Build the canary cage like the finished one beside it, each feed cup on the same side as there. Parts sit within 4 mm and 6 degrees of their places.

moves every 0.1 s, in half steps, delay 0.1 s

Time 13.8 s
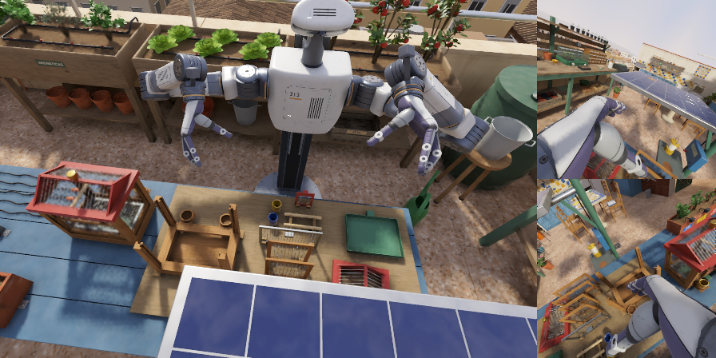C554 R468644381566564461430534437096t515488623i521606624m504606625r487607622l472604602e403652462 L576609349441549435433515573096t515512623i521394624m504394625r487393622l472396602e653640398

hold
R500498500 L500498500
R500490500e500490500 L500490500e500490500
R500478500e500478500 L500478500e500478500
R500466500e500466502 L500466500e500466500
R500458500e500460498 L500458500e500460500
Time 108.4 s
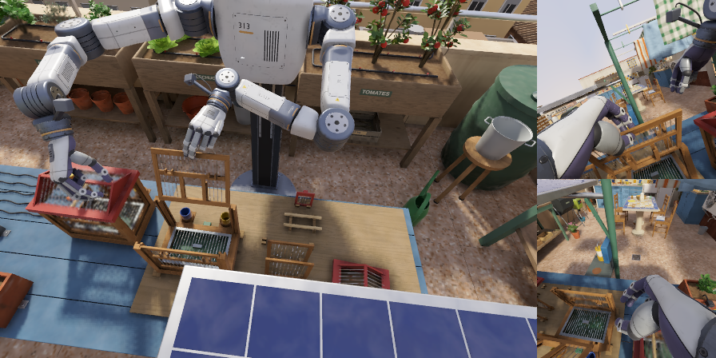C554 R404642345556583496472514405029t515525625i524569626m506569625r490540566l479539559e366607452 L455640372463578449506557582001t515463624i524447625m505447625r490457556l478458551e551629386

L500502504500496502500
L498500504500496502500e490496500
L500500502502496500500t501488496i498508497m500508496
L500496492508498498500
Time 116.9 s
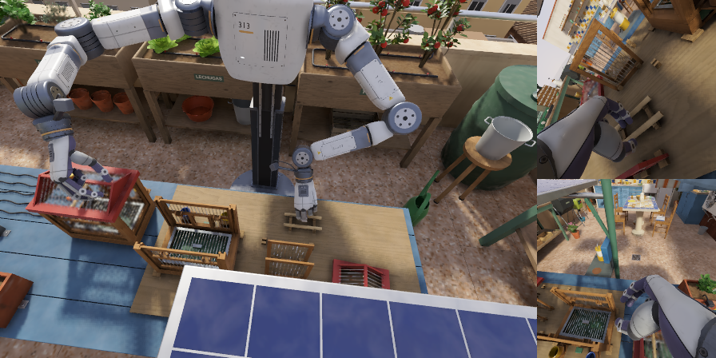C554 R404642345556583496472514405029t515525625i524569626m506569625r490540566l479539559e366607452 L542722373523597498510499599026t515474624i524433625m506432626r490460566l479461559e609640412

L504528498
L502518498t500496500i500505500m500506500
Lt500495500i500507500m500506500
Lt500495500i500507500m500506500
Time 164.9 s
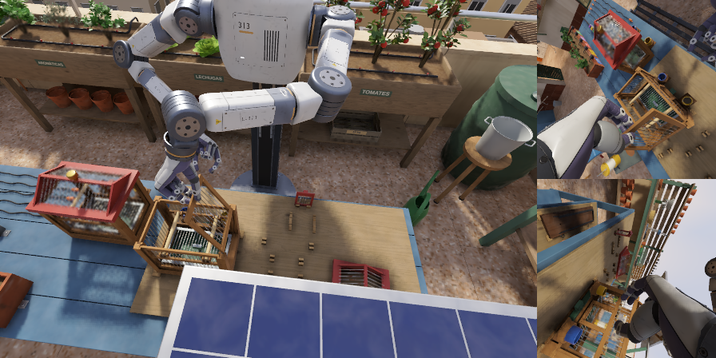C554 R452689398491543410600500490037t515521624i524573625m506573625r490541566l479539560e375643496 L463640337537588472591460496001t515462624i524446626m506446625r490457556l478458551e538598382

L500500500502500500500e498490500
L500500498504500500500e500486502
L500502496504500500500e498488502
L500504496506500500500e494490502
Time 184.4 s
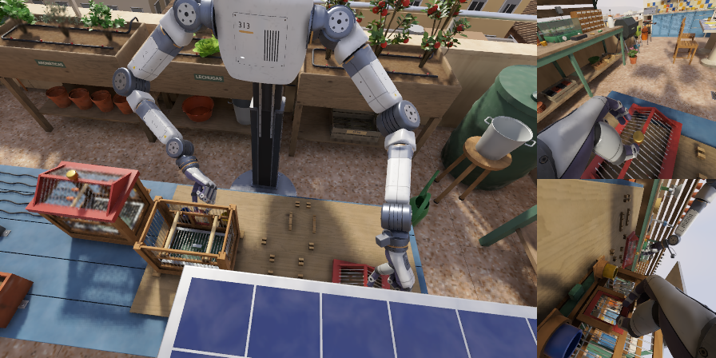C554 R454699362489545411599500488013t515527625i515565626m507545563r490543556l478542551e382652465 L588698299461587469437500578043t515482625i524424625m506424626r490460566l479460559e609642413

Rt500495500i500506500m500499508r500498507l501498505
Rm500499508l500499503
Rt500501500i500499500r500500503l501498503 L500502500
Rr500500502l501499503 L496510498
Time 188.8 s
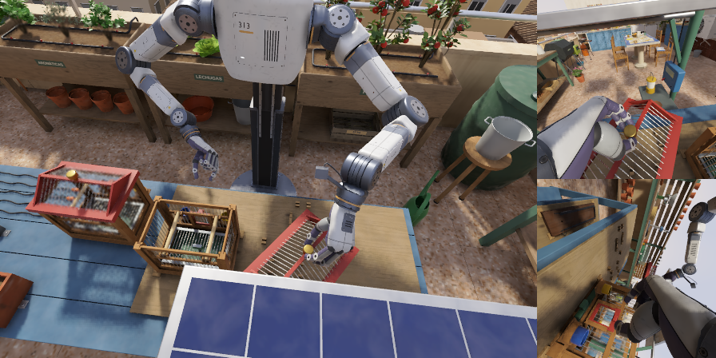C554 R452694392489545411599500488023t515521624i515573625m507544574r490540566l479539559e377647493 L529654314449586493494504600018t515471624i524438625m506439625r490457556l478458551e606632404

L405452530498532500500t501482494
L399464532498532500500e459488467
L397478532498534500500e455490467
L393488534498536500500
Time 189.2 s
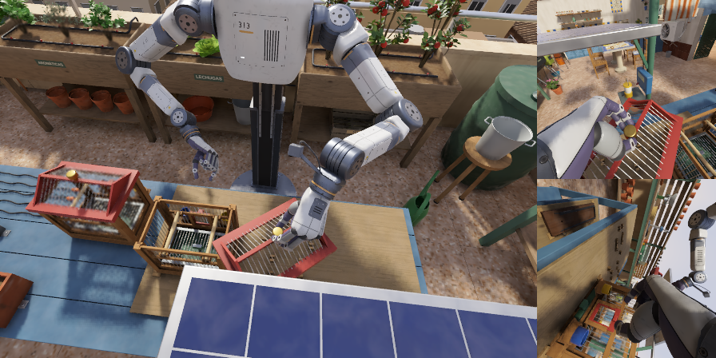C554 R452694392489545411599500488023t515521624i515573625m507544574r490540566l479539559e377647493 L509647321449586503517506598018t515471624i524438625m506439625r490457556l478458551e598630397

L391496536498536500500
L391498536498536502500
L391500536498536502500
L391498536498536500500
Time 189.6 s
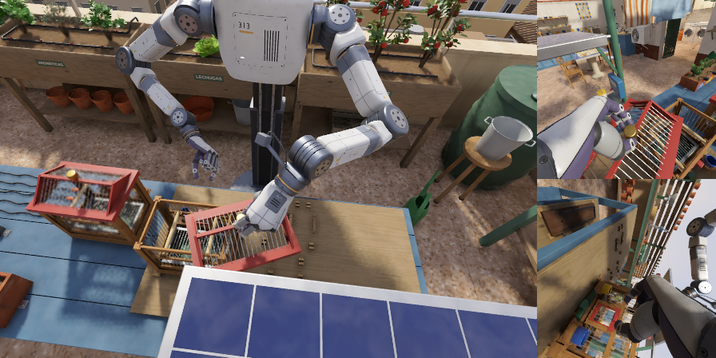C554 R452694392489545411599500488023t515521624i515573625m507544574r490540566l479539559e377647492 L487647328452586515541507591018t514471624i524438625m506439625r490457556l478458551e584631391

L391496536498534500500
L389498538498536500500
L397500534496534500500
L407498530496530500500e426488486
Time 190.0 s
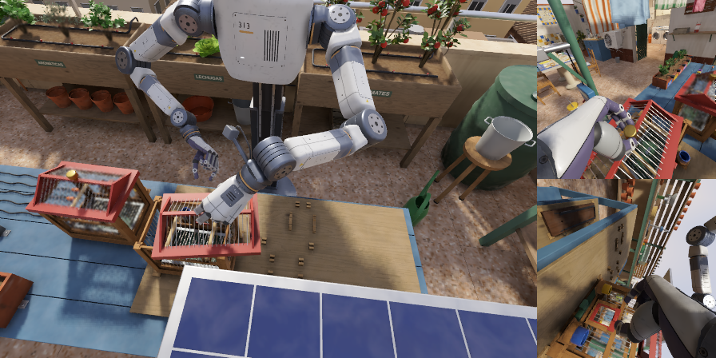C554 R452694392489545411599500488023t515521624i515573625m507544574r490540566l479539559e377647492 L466646336457587525562508578018t514471624i524438625m506439625r490457556l478458551e568630387

L430498523498522502500e442488491
L456496515500514502500
L480498508500506500500
L494498504
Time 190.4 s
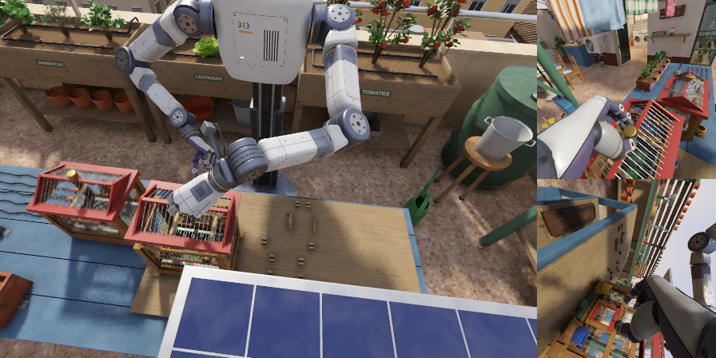C554 R452694392489545411599500488023t515521624i515573625m507544574r490540566l479539559e377647493 L455646339460587530571509570018t514471624i524438625m506439625r490457556l478458551e558628385

hold
hold
hold
hold
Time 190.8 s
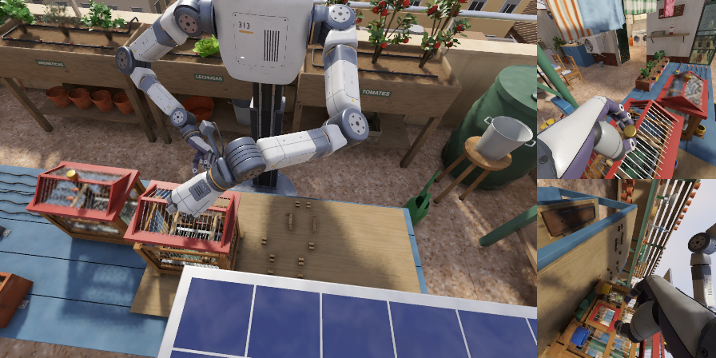C554 R452694392489545411599500488023t515521624i515573625m507544574r490540566l479539559e377647493 L455646339460587529571509570018t514471624i524438625m506439625r490457556l478458551e558628385

L500500500
L500504500498500500500
L498510500496500500500
L498518500494500500500
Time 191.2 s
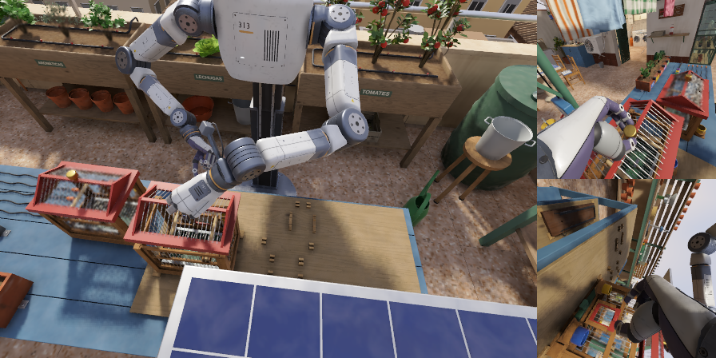C554 R452694392489545411599500488023t515521624i515573625m507544574r490540566l479539559e377647493 L455647339460587528571510570018t514471624i524438625m506439625r490457556l478458551e558629386

L498524500494500502500
L500522502494500502500
L502518502
L500512502
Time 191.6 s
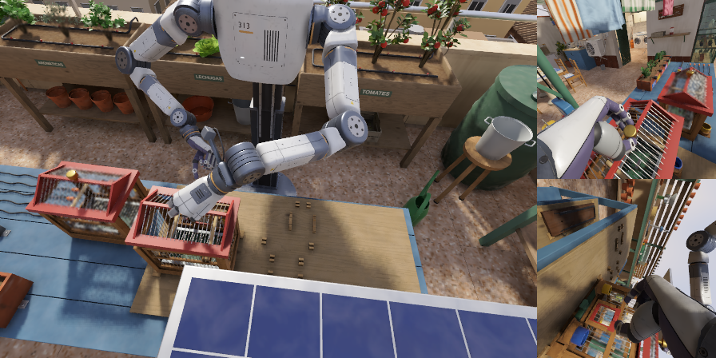C554 R452694392489545411599500488023t515521624i515573625m507544574r490540566l479539559e377647493 L454652339460588525571513570018t514471624i524438625m506439625r490457556l478458551e559631387

L496510500
L492504502
L490500502
L490500502498500498500
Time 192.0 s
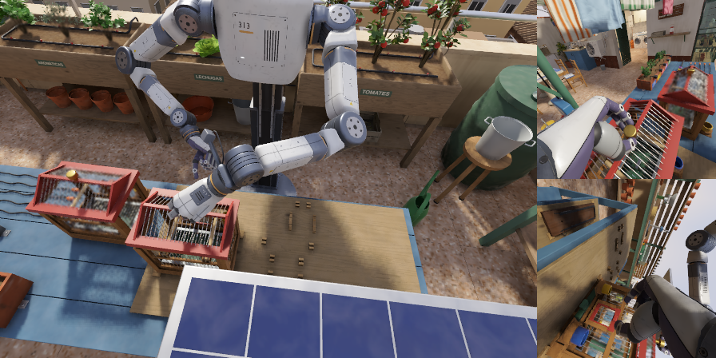C554 R452694392489545411599500488023t515521624i515573625m507544574r490540566l479539559e377647493 L453654339460588525571513570018t514471624i524438625m506439625r490457556l478458551e558632387

L492502502498500496500
L492504502498500494500
L494504500498500494500
L496502496
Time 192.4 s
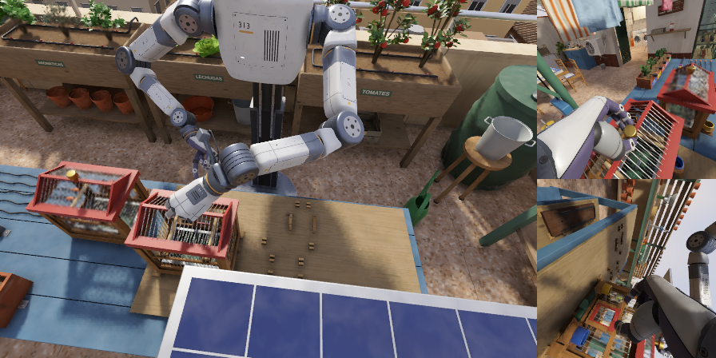C554 R452694392489545411599500488023t515521624i515573625m507544574r490540566l479539559e377647493 L452654339463590524571511569018t514471624i524438625m506439625r490457556l478458551e556631387

L498502494500500498500
L500500492t502482495i499510497m500510496
L502500490
L502502488504498498500
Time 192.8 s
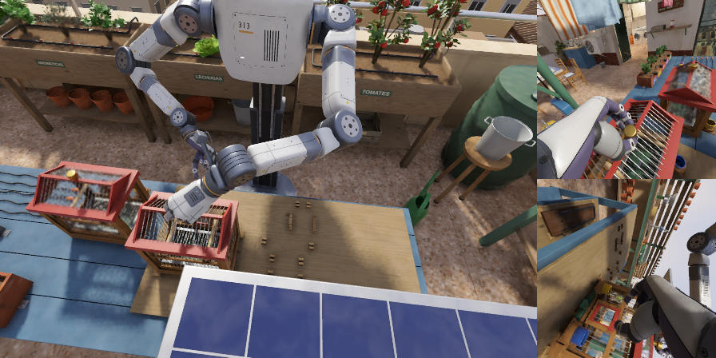C554 R452694392489545411599500488023t515521624i515573625m507544574r490540566l479539559e377647493 L452655338464590524571510569018t515472624i524438625m506439625r490457556l478458551e555630386

L500504490508500498500
L498506490510500498500
L498506492510500500500
L498506496508500500500
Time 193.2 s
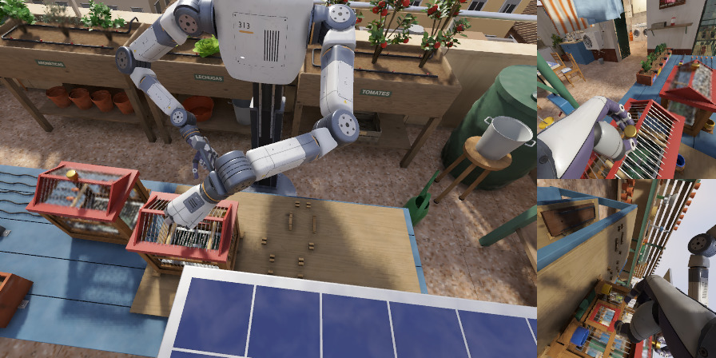C554 R452694392489545411599500488023t515521624i515573625m507544574r490540566l479539559e377647493 L451656336465589530571505570018t515472624i524439625m506440625r490457556l478458551e552629386

L500506498504500500500
L502506500502500498500
L502504502
L500500502502500500500
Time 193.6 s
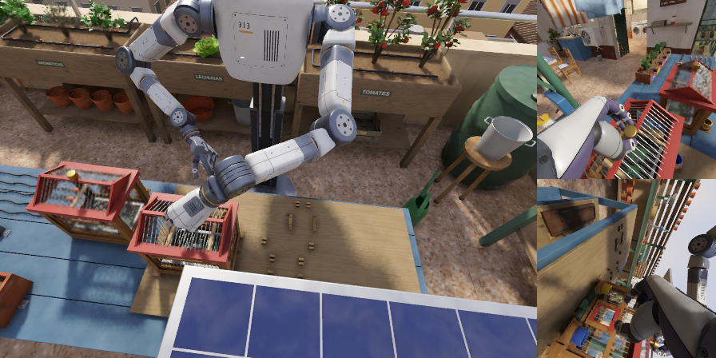C554 R452694392489545411599500488023t515521624i515573625m507544574r490540566l479539559e377647493 L452658336466588532571503570018t515472624i524439625m506440625r490457556l478458551e551629386

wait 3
L500500502t500490498i499504499m500505498
Lt499500500i500501500m500501500
Lt500502500i500498500m500498500
Lt500504500i500496500m500496500
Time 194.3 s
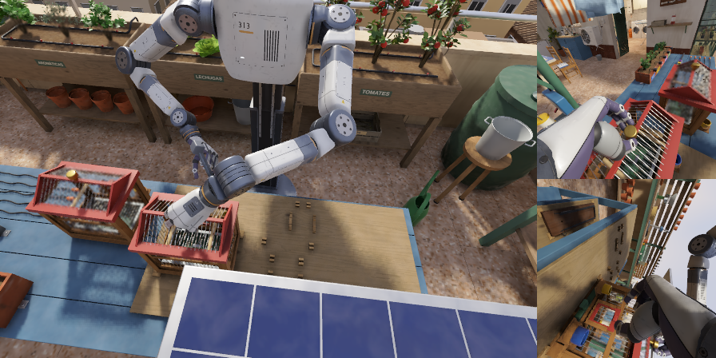C554 R452694392489545411599500488023t515521624i515573625m507544574r490540566l479539559e377647493 L451658336465588532571502570020t515474625i525438626m506439625r490457556l478458551e551629386

Lt500509500i500488500m500487500r500501502l500501501
Lt500511500i500486500m500484500r500504503l501503503
Lt500507500i499490500m500489500r500501505l500502505
Lr500501503l500501503
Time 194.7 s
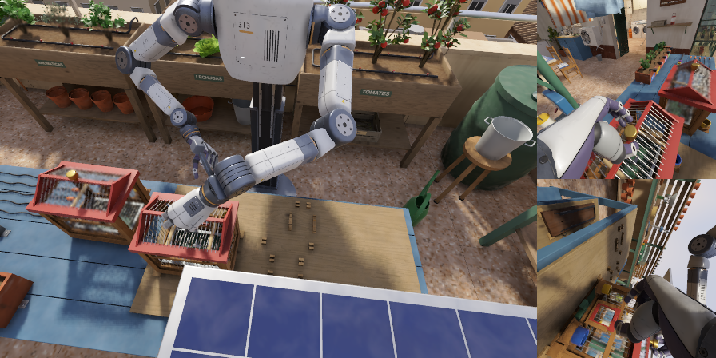C554 R452694393489545411599500488023t515521624i515573625m507544574r490540566l479539559e377647493 L451658336465588532571502570044t514483625i524425626m506424625r490460558l479461553e551629386

Lr499499505l500500502
Ll501500502
hold
Lr500500502l500500502
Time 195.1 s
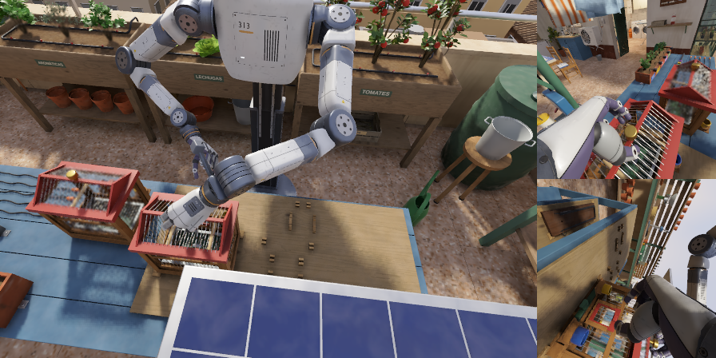C554 R452694393489545411599500488023t515521624i515573625m507544574r490540566l479539559e377647493 L452658336465588532571502570047t514485625i524423626m506423625r490459564l479461557e551629386

Ll500500502
hold
L502492498r500501501l501500501
L504478494
L510460490
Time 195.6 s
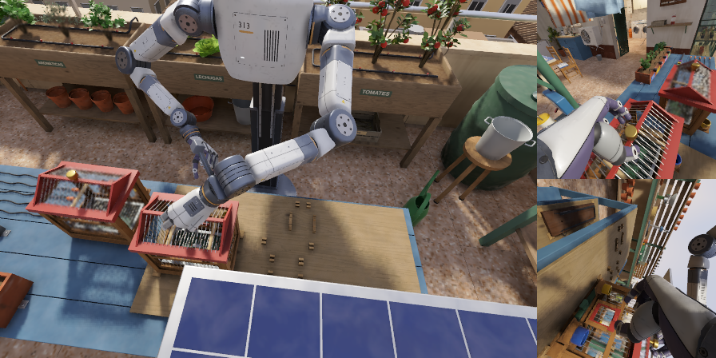C554 R452694392489545411599500488023t515521624i515573625m507544574r490540566l479539559e377647493 L452656336465588532571502570047t514485625i524423626m506423625r490460566l479461559e551629386

L514448488
L522442488498498500500t501507500i500492500m500492500
L536448489496496498500
L554462489492494498500e554484493
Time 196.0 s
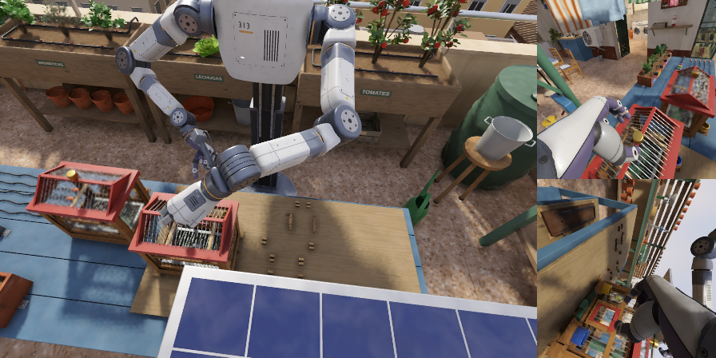C554 R452694392489545411599500488023t515521624i515573625m507544574r490540566l479539559e377647493 L456645333465589531570503571058t515490625i524416626m507416625r490460566l479461559e554624384

L574478490488494498500
L590492490486492498500
L602500490484488498500
L602506492484488498500
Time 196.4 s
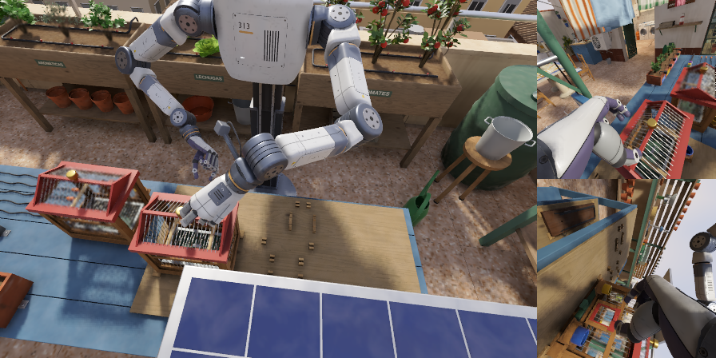C554 R452694392489545411599500488023t515521624i515573625m507544574r490540566l479539559e377647492 L473643331465592520566509575062t515491625i524415626m507415625r490460566l479461559e571625385

L592506494484490498500
L570506495488492498500
L546504497
L524502498496498500500
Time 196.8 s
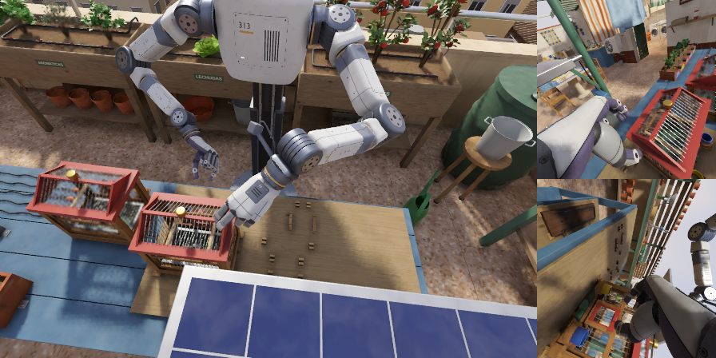C554 R452694393489545411599500488023t515521624i515573625m507544574r490540566l479539559e377647492 L489644330465593510561515578062t515491625i524415626m507415625r490460566l479461559e585627390

hold
hold
hold
hold
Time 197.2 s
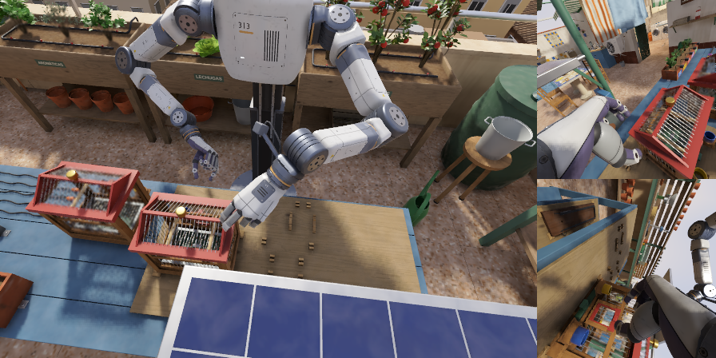C554 R452694392489545411599500488023t515521624i515573625m507544574r490540566l479539559e377647492 L490644330465593508561516578062t515491625i524415626m507415625r490460566l479461559e586627390

hold
hold
hold
hold
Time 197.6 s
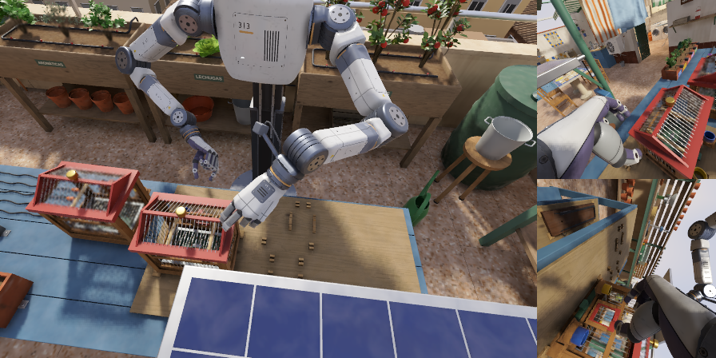C554 R452694392489545411599500488023t515521624i515573625m507544574r490540566l479539559e377647492 L490644330465593509561516578062t515491625i524415626m507415625r490460566l479461559e586627390

hold
hold
hold
hold
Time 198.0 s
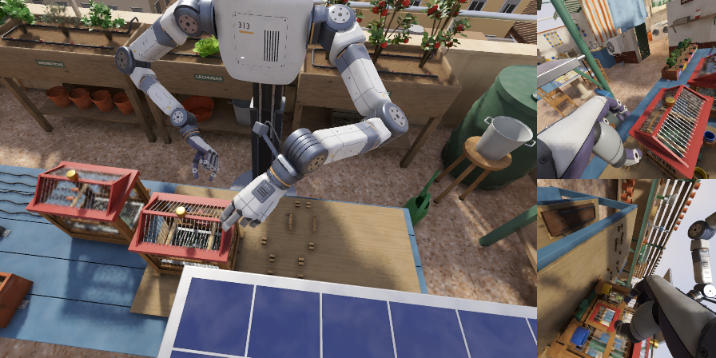C554 R452694392489545411599500488023t515521624i515573625m507544574r490540566l479539559e377647492 L490644330465593509561516578062t515491625i524415626m507415625r490460566l479461559e586627390

done
